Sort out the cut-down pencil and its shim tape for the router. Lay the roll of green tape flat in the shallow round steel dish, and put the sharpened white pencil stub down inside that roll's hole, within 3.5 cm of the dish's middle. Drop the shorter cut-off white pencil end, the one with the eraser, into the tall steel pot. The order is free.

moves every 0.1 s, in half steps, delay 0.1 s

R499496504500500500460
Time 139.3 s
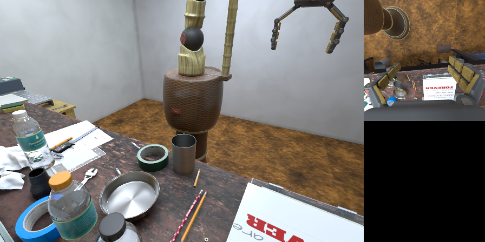C527 R589513399500600500585500448132e536413486

R492500504500502500460
R480506501500504500460
R458518500500510500500
R435530498498518499460
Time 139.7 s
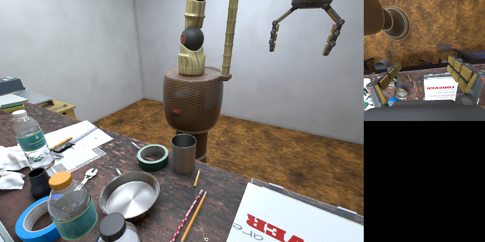C527 R587514399500600501584500446126e535413486

R414542497500522500460
R404548495500524500460
R400550494499526502460
R398552493499526502460
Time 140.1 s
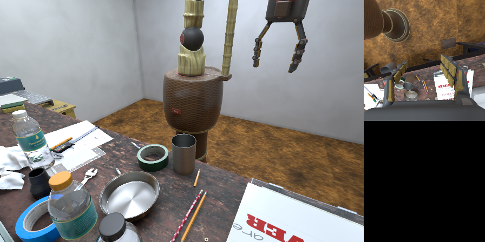C527 R569524397501600501574500433091e530413486

R400550494499526502460
R400552494499526502460
R398550493497526501468
R398550493497526501500
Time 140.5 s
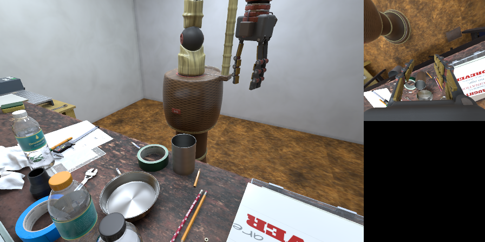C527 R548535395500600501561500420055e524414484

R398550493499526502500
R400550494499526502500
R400552494499526502500
R400550494499526502500
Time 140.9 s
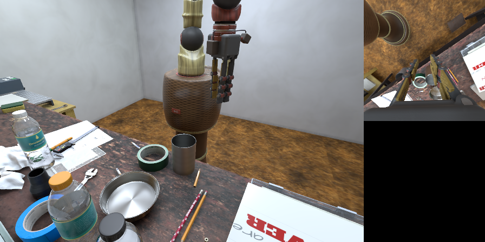C527 R527547393501600500544500410036e517416479

R398552493499526502500
R398550493497526501500
R398550493499526502500
R398550493499526502500
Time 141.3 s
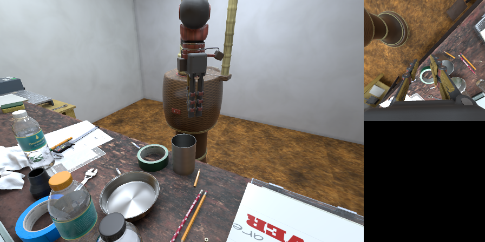C527 R506558391501600500526500404036e510421473

R398552493499526502500
R399552491497526501500
R405550491497524503500
R415550495499522504500
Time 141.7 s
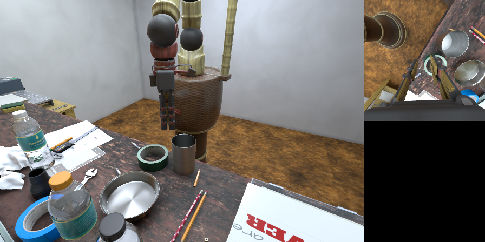C527 R485570389501600500508500400036e500427465

R437542497499516502500
R467534499499510502500
R487520500
hold
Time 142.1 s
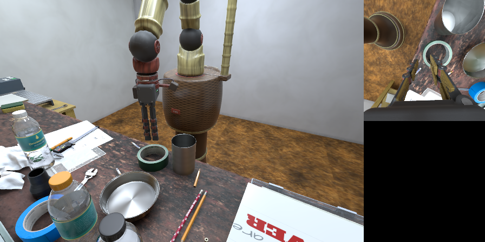C527 R474579388500600500497500400036e493433460

hold
hold
hold
R499498502
hold
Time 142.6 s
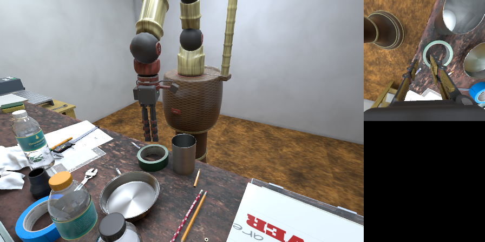C527 R474579388500600500497500400036e493434459

R499496504
hold
hold
R501496504
hold
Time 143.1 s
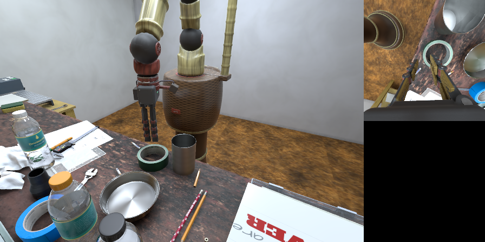C527 R474579388500600500497500400036e493434459

hold
R501504503
R502514501
R504530499
R505538498
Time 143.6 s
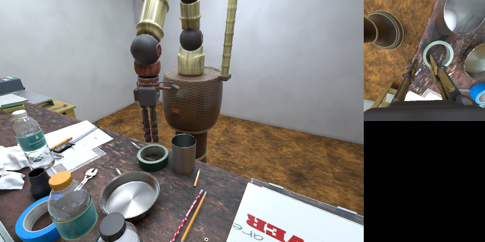C527 R474581388500600500497500400036e493435458

R504542499
R503536499498500499464
R503530503
R501518504
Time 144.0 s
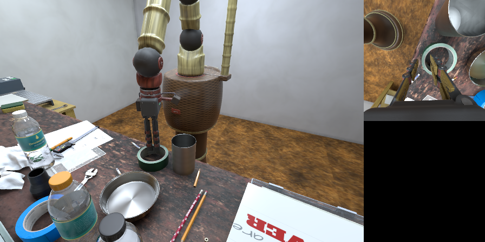C527 R475589387500600500497500400036e492440454

R499506504
hold
R499496502
hold
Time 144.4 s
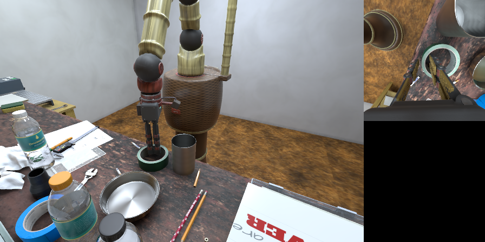C527 R475592387500600500497500400028e492441453

hold
hold
hold
hold
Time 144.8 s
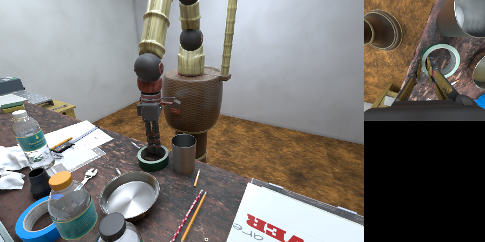C527 R475592387500600500497500400016e492441453

hold
hold
R499496504
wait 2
R501494503
R501484503
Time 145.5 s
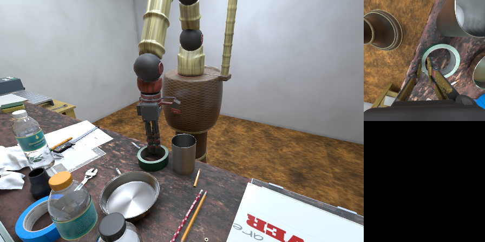C527 R475592387500600500497500400015e492441453

R499472502
R497450490500502500500
R496436477500506500500
R493434449500512500500
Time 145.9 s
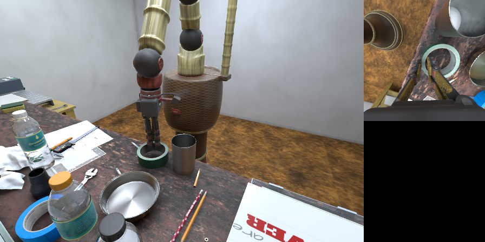C527 R475587386500600500497500400015e493439455

R491450424500518500500
R489470407500522500500
R487486402500522500500
R487496402498522499500
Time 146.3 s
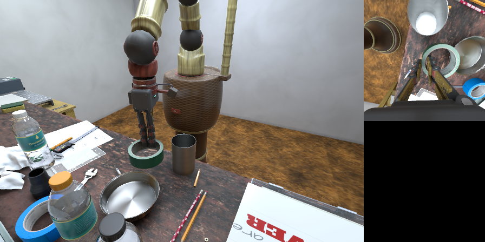C527 R473577372500600500485500401015e493440450

R488498404498522499500
R491500414497522501500
R493500425497518501500
R494498447496512501500
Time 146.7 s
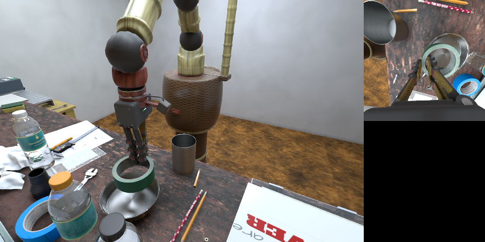C527 R471578351500600501470501405015e491452438

R494496468496508501500
hold
R499496502
hold
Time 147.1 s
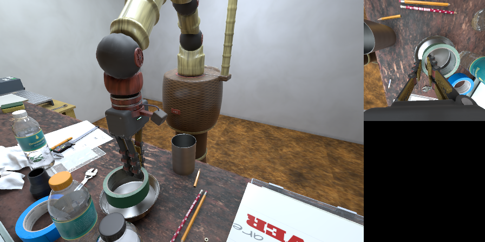C527 R470578343500600500463500407015e491457434

hold
R497510501
R497522501
R499538504
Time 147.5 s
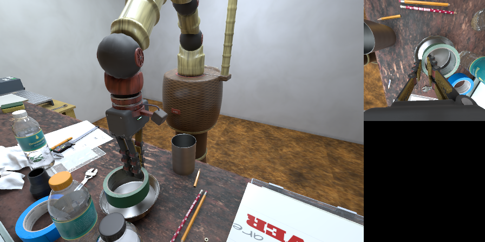C527 R470579343500600500463499407015e490458434

R499542504
R500536506
R499522504500500500511
R499510504
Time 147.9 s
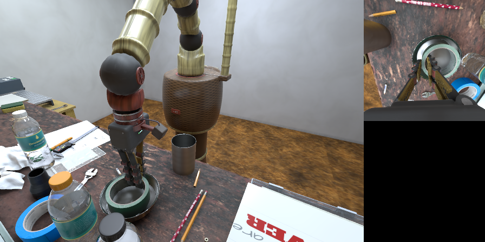C527 R470588343500600500463500407015e490463432

hold
hold
hold
hold
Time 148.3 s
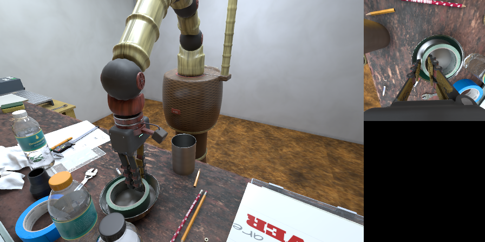C527 R470590343500600500463500407024e490464431

R501494504
hold
hold
hold
